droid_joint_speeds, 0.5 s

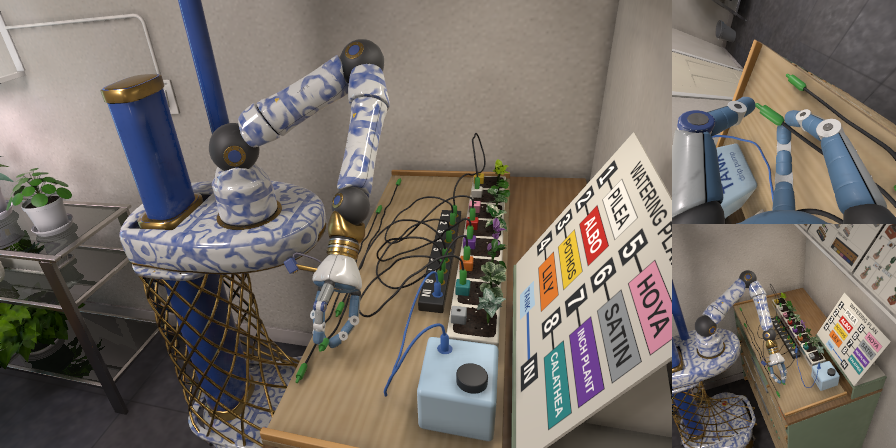R joints -28 61 -59 132 27 -1 -122, 355 -319 61, -4 -75 -66, 3 66 -75, 27, tips 0 -45 147, 9 5 147, -9 5 147. Torso joints 582. Base. Camera 622 -910 661, -31 81 -50, 95 29 -11

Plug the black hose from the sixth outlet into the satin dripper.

[0.00, 0.00, 0.00, 0.00, 0.00, 0.00, 0.00, 0.86, 0.000, 0.020, 0.005, -0.004, -0.002, -0.002, 0.003, -0.002, 0.000, 0.000, 0.000, 0.000, 0.000]
